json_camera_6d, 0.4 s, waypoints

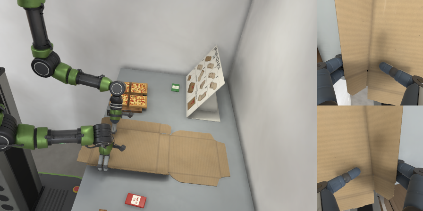R -238 266 1204, -11 85 52, -6 52 -85, 44, tips 0 -29 128, 12 33 132, -12 33 131. L -219 117 1385, -9 66 75, -10 74 -66, 43, tips 0 27 127, 12 -33 132, -12 -33 132. Base. Camera 1828, 9 -76 -64
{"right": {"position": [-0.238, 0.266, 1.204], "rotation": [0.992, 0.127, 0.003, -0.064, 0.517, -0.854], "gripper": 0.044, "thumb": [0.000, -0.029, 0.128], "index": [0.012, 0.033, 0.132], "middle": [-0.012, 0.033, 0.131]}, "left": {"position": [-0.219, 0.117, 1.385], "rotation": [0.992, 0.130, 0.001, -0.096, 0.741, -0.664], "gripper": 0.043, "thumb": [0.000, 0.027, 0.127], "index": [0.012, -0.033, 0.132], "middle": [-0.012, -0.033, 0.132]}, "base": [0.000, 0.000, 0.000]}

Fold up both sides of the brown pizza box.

{"right": {"position": [-0.230, 0.267, 1.206], "rotation": [0.992, 0.124, -0.001, -0.064, 0.509, -0.858], "gripper": 0.044, "thumb": [0.000, -0.030, 0.129], "index": [0.012, 0.030, 0.131], "middle": [-0.012, 0.030, 0.131]}, "left": {"position": [-0.212, 0.121, 1.385], "rotation": [0.992, 0.126, -0.002, -0.096, 0.748, -0.657], "gripper": 0.049, "thumb": [0.000, 0.036, 0.130], "index": [0.012, -0.030, 0.130], "middle": [-0.012, -0.030, 0.130]}, "base": [0.000, 0.000, 0.000]}
